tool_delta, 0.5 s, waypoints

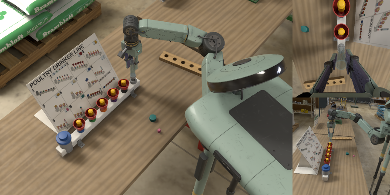R -64 1351 1232, 0 100 0, -77 0 64, 23. Base. Camera 1528, 0 79 61, 100 0 0

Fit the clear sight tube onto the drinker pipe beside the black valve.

R498499520500500500491 B500500500
